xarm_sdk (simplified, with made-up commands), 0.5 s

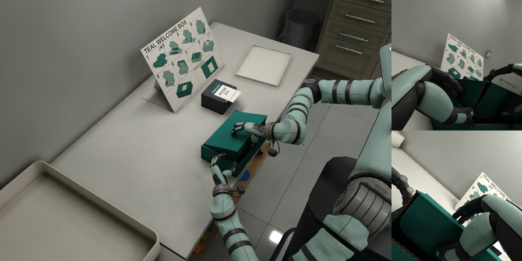R 471 46 950, 41 8 -91, 91 -5 40, 52, tips 13 7 104, 18 71 106, 4 72 105. L 467 135 928, -1 -99 -16, -97 5 -23, 29, tips 15 -19 104, 18 -61 105, 3 -62 105. Base. Camera 151 791 1860, 39 -56 -73, -82 -57 0
right.set_servo_cartesian([470.9, 46.4, 950.3, 156.0, -5.4, 89.4])
right.set_gripper_position(552)
right.move_thumb(13.4, 6.6, 104.2)
right.move_index(18.2, 71.3, 105.7)
right.move_middle(3.7, 71.9, 105.1)
left.set_servo_cartesian([466.6, 134.8, 928.4, -124.0, -73.9, -147.6])
left.set_gripper_position(309)
left.move_thumb(14.7, -19.2, 104.1)
left.move_index(17.7, -60.6, 105.0)
left.move_middle(3.2, -61.6, 105.3)
base.move(0.0, 0.0, 0.0)

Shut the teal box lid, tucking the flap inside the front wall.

right.set_servo_cartesian([470.3, 46.2, 946.3, 155.6, -5.2, 89.5])
right.set_gripper_position(533)
right.move_thumb(13.2, 8.2, 104.3)
right.move_index(18.1, 70.4, 105.7)
right.move_middle(3.8, 70.5, 105.0)
left.set_servo_cartesian([466.9, 135.1, 929.7, -125.9, -74.0, -145.8])
left.set_gripper_position(405)
left.move_thumb(-1.4, -8.1, 103.1)
left.move_index(17.7, -64.6, 105.0)
left.move_middle(1.1, -59.5, 104.3)
